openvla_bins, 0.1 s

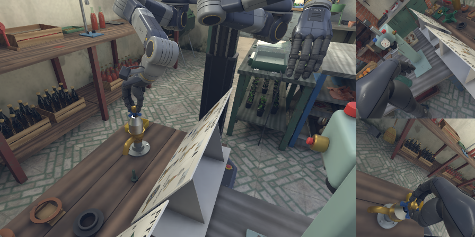R -147 -38 681, -4 83 56, -77 -39 51, 13, tips 12 32 124, 24 61 125, 6 61 125, -10 43 56, -22 42 51. L 302 -140 533, -3 83 56, 41 -50 76, 96, tips 15 12 123, 21 -106 124, 4 -106 125, -13 -107 122, -28 -104 102. Base. Camera 546, 4 -83 -56

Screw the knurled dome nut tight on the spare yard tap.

128 127 128 128 128 128 45 128 127 128 128 129 128 128 129 128 128 128 128 128 128 128 128 128 128 128 128 128 255 128 128 128 128 128 128 128 128 128 128 128 128 128 128 128 128 128 128
